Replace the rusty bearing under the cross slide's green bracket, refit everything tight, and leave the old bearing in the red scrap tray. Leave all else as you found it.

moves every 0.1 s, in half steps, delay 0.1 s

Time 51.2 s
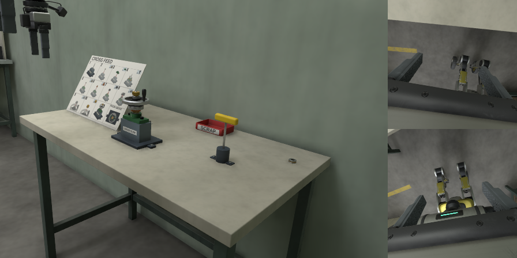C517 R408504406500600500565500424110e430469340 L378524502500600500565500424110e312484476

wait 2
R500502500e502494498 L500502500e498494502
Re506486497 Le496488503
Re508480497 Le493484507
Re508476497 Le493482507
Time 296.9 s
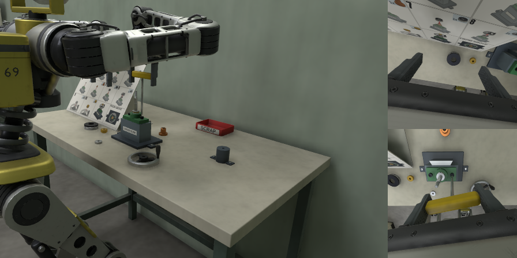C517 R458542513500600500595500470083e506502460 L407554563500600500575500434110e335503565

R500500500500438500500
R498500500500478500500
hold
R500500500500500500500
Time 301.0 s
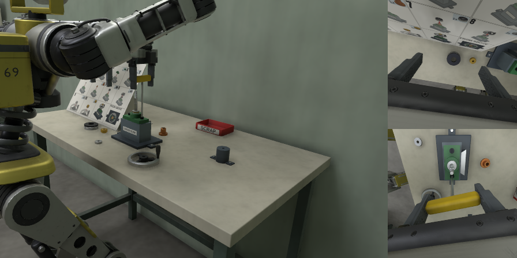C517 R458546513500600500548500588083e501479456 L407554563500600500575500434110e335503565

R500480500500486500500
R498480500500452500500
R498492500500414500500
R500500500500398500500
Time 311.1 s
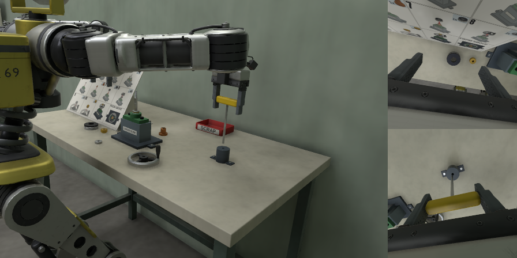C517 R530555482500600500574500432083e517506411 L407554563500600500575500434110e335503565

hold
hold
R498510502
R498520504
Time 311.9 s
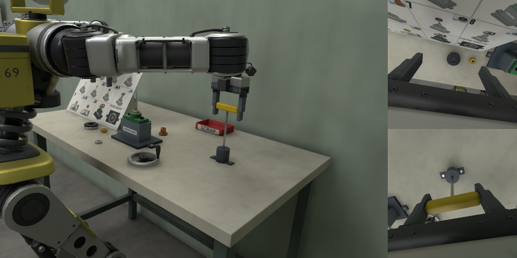C517 R530560483500600500574500433083e517508411 L407554563500600500575500434110e335503565

R500500500
hold
R500504500
R500520500
R500538500
R500542500
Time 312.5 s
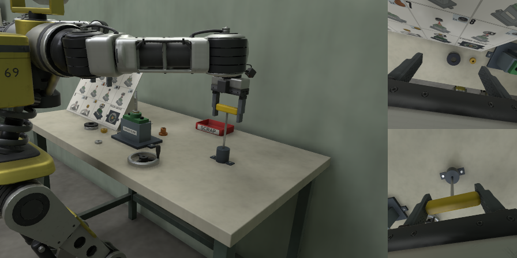C517 R530563483500600500574500433083e517509411 L407554563500600500575500434110e335503565

R500534500
R500518500
hold
R500502500
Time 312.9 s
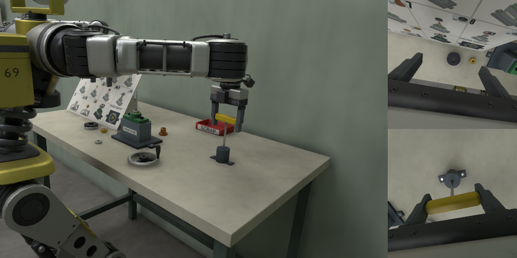C517 R530569483500600500574500433083e517511411 L407554563500600500575500434110e335503565

hold
R500502500500500500521 L504500499500498500460
L519504490500494500460
L539510479500490500460
L567516466500482500460e570486517
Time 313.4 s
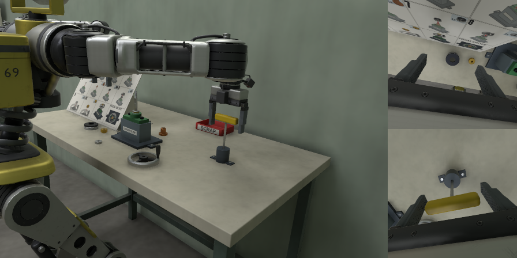C517 R530569483500600500574500433104e517511411 L410555561500600500577500436070e340502567

L588520457500476500468e599482517
L597526452500474500500
R500498500 L599528452500472500500
R500482500 L599530454500472498500
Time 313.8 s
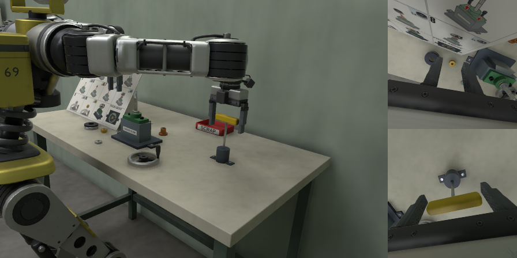C517 R530569483500600500574500433104e517511411 L429560552499600500587500451038e363500569

R500462500 L598532456500472498500
R500438498 L598536460500472498500e605510479
R501422492 L599540464500474498500e600514473
R502424470498498502500 L599544470500474498500e597522466
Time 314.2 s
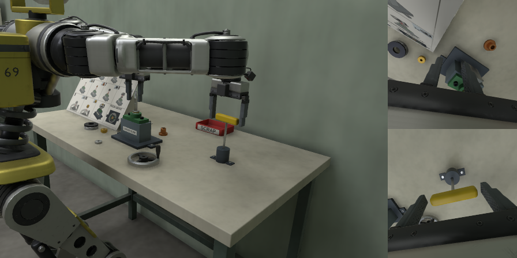C517 R531559482501600501574500433104e517507411 L451567543500600500595500470038e386503565

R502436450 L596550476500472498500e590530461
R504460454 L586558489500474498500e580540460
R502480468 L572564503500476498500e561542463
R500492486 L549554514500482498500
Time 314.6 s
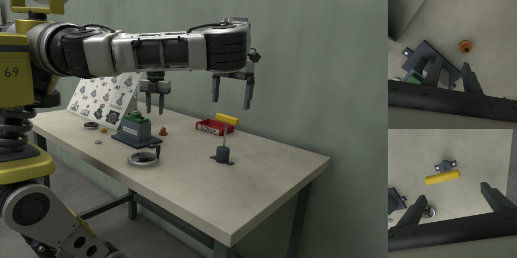C517 R531547473500600500575500434104e515505404 L470579539500600500599500489038e404511556

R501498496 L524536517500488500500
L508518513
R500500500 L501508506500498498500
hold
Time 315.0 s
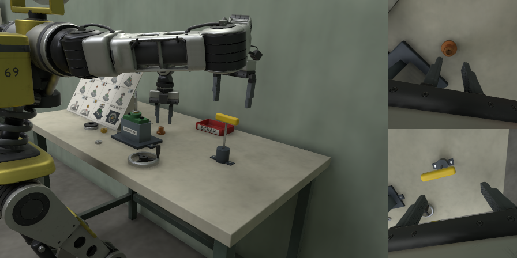C517 R531546472500600500575500434104e515505403 L475586541500600500600500497038e407514555

hold
L493496507500514500500
L488492517500530500500
L479490525500548500500
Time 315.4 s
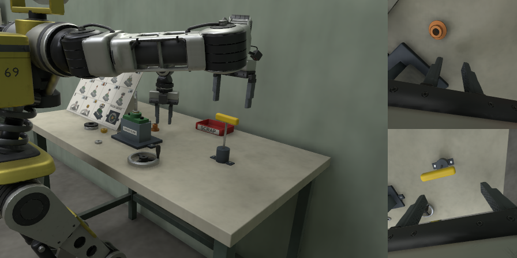C517 R531547472500600500575500434104e515505403 L474585542500600500600500490038e405514556

L474492533500562500500
L474500531500560500500e473492519
L479512523500550500500e482500512
L488528515500542500500
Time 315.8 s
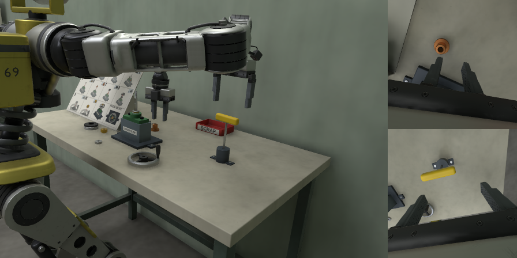C517 R531546472500600500575500434104e515505403 L469584549500600500587499450038e399513560

L495544509500534500500
L498544504500520500500
L500536500
L498532500500500502500
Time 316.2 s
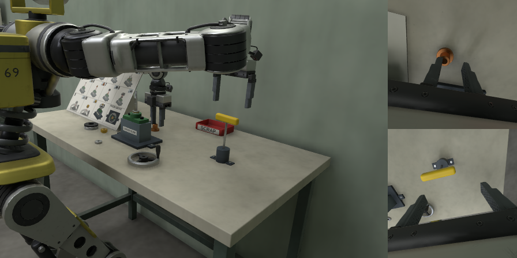C517 R531546472500600500575500434104e515505403 L468590550501600500575499434038e399517560

L498532500
hold
hold
L498512500
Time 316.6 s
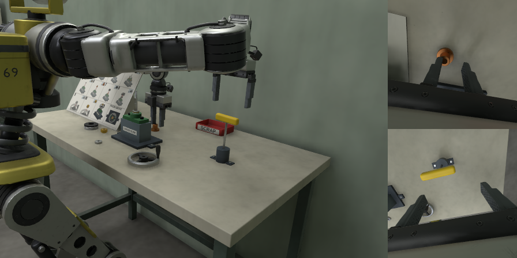C517 R531546472500600500575500434104e515505403 L468591550499600501575501434038e400517559

L498492500
L498476500
L500466498
L500478498
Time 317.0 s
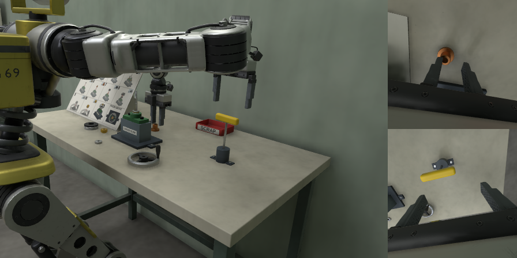C517 R531547472500600500575500434104e515505403 L468587551500600500575500434038e399515560

L502492500
hold
hold
L493492509
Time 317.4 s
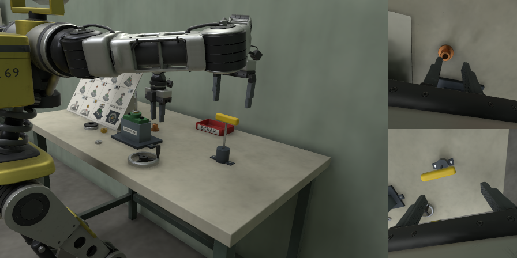C517 R531546472500600500575500434104e515505403 L468585550500600500575500434038e398515560

L488492519e487488508
L490518517
L493548509
L495552505
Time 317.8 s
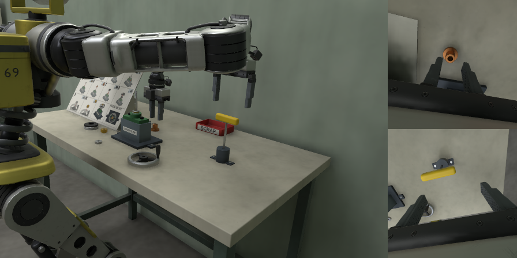C517 R531546472500600500575500434104e515505403 L466588553500600500575500434038e397516561

L500538502
L500520500
hold
hold
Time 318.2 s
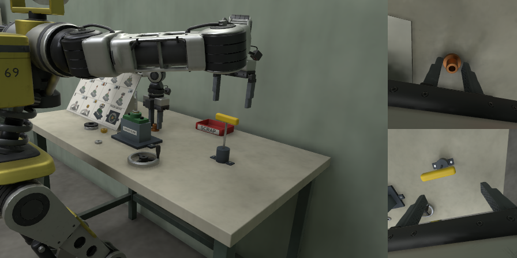C517 R531547472500600500575500434104e515505403 L466595554500600500575500434038e397519561

hold
L500500500500500500462
hold
hold
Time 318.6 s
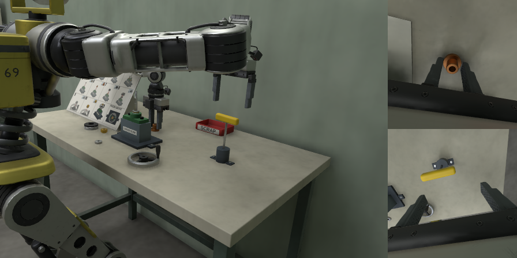C517 R531547472500600500575500434104e515505403 L466595554500600500575500434021e397519561

hold
L500496500
L500478498
L499456494
L493428479e489456509
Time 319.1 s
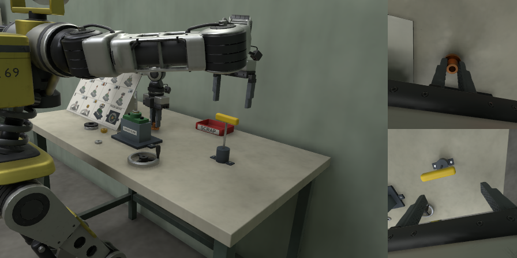C517 R531547472500600500575500434104e515505403 L465590553500600500575500434021e396517561

L484408464e485444508
L480402453e483440506
L477406445
L475408440
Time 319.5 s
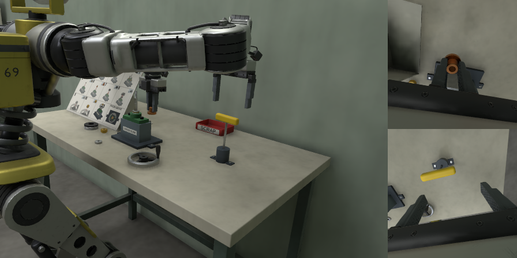C517 R531547472500600500575500434104e515505403 L462569544500600500575500434021e393504563

L474410436
L474414432500500500500
L473418430
L472432432e502454486
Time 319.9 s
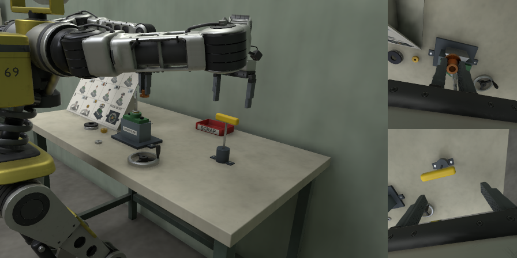C517 R531547472500600500575500434104e515505403 L456550529501600500575500434021e391494561

L476450438
L484480456
L489504474
L495510489
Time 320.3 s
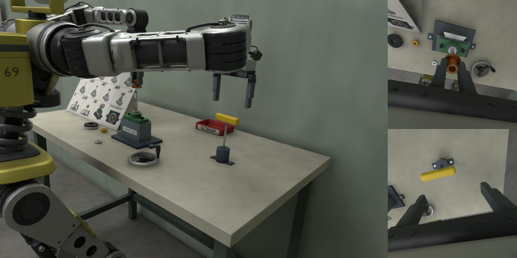C517 R531547472500600500575500434104e515505403 L452545519500600500575500434021e392490559

hold
hold
hold
L502504502
L502508502
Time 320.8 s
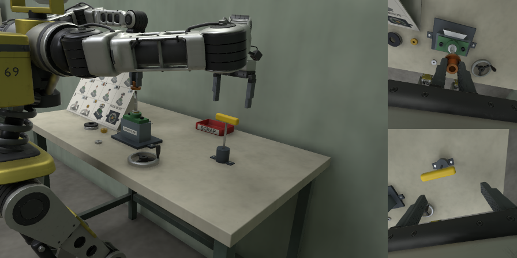C517 R531547472500600500575500434104e515505403 L452546519500600500575500434021e392490560

L502516500
L500524500
L500540500
L500552500
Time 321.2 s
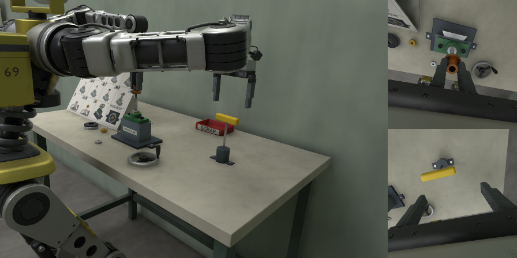C517 R531547472500600500575500434104e515505403 L452552519500600500575500434021e393493560

L500558500
L500554500
L500544500
L500532500
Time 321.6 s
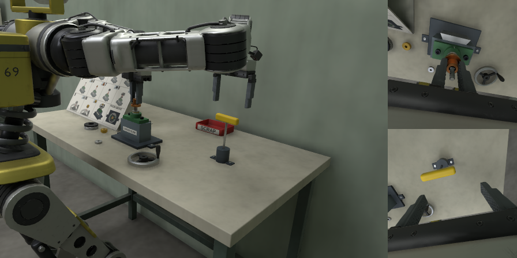C517 R531547472500600500575500434104e515505403 L452563519500600500575500434021e394499561

L500516500
hold
hold
L500502500500500502540
L500502500500500502540
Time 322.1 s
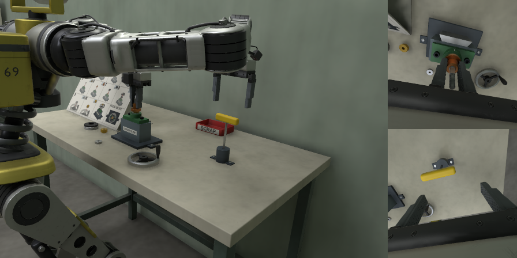C517 R531547472500600500575500434104e515505403 L452565519500600500575500434021e394500561

L500502500500500500540
L500500500500500500515
hold
hold
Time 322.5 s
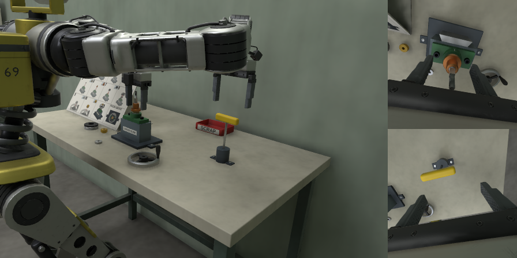C517 R531547472500600500575500434104e515505403 L452565519500600500575500434073e395500561

L498492498e498486498
L495476495
L477466493
L446470497
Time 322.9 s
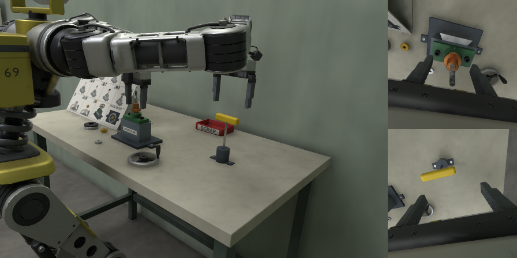C517 R531547472500600500575500434104e515505403 L451562518500600500575500434073e393497561

L424490510
L416514529
L416534544500500500500
L419544550
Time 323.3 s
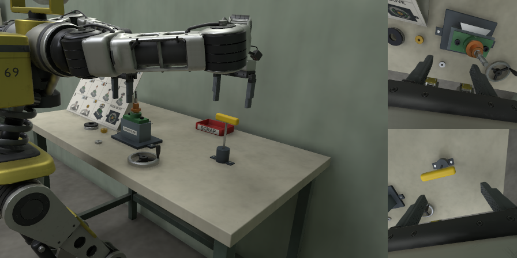C517 R531547472500600500575500434104e515505403 L435562522500600500575500434073e376498567

L425550551
L429552551e406528510
L429554553e407526500
L430554556e406526494
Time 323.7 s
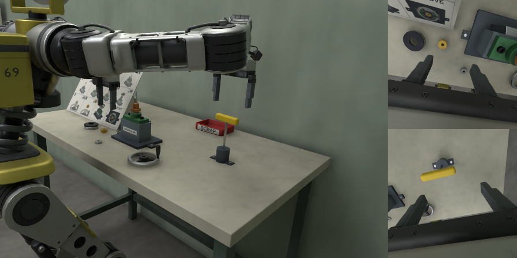C517 R531546472500600500575500434104e515505403 L418573533500600500575500434073e354505570

L435554554
L439552551
L450544542
L468530528
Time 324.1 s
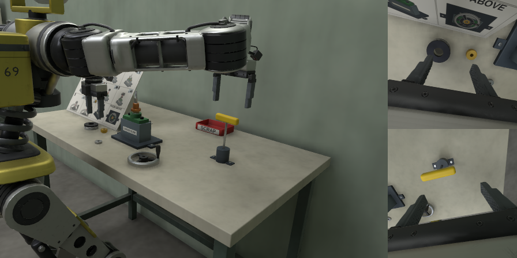C517 R531547472500600500575500434104e515505403 L404585545500600500575500434073e337511567

L484516516
L493506507
hold
hold
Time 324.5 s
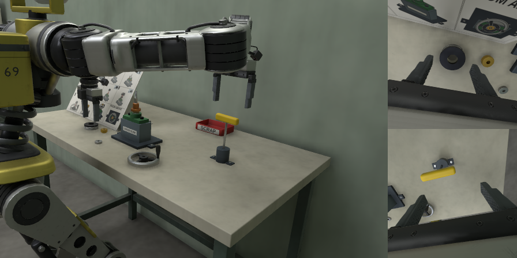C517 R531547472500600500575500434104e515505403 L400588548500600500575500434073e334512566

hold
L502520500
L502538500
L500542500
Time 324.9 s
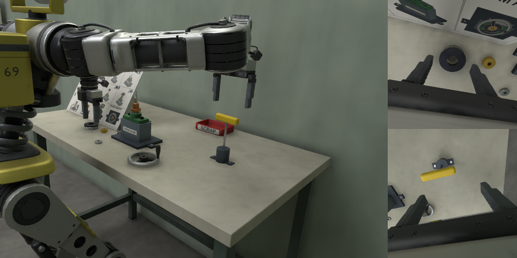C517 R531547472500600500575500434104e515505403 L401592548500600500575500434073e335513566

L500534500
L500520500
hold
L500500500
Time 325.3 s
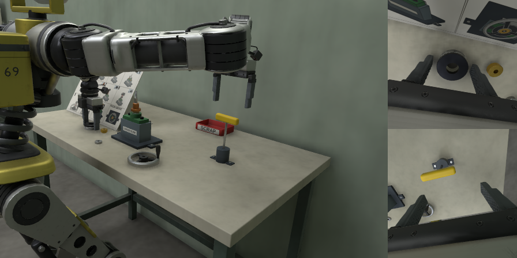C517 R531547472500600500575500434104e515505403 L401597548500600500575500434073e336515566

hold
L500500500500500500460
L500500500500500500460
L500500500500500500460
L500500500500500500490
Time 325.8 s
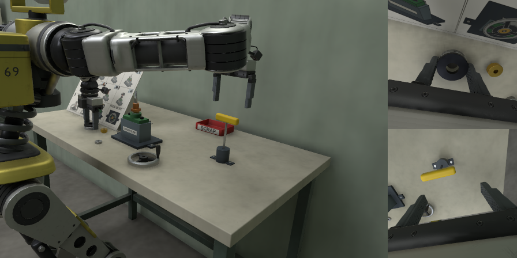C517 R531547472500600500575500434104e515505403 L401597548500600500575500434055e336515566

L500496500500500500490
L502482500500500500490
L506462497
L524442487
L542426475e541468511
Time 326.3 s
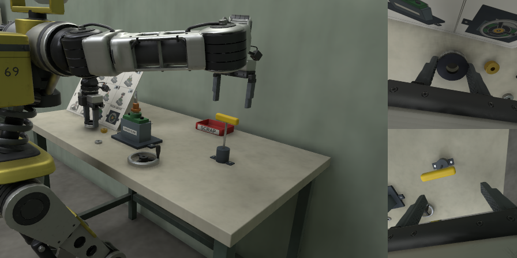C517 R531547472500600500575500434104e515505403 L402591547500600500575500434055e337513567

Re498496498 L554420469e560460516
L559420465e567460513
L563424466e573462509
L563426464e576462504
